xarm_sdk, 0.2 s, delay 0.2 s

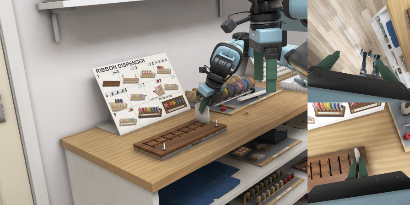R 507 -280 83, 34 -35 -87, -70 -71 1, 5. L 393 284 319, 0 0 -100, 0 -100 0, 110. Base. Camera 581 1113 523, 8 -96 -28, -99 -6 -8
right.set_servo_cartesian([507.1, -279.7, 82.6, 179.2, -29.2, -44.4])
right.set_gripper_position(40)
left.set_servo_cartesian([392.8, 284.2, 319.4, -180.0, 0.0, 0.0])
left.set_gripper_position(850)
base.move(0.0, 0.0, 0.0)

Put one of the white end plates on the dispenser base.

right.set_servo_cartesian([506.9, -279.9, 73.8, 179.2, -29.2, -44.4])
right.set_gripper_position(0)
left.set_servo_cartesian([393.1, 284.0, 319.3, -180.0, 0.0, 0.0])
base.move(-0.2, -0.2, 0.0)
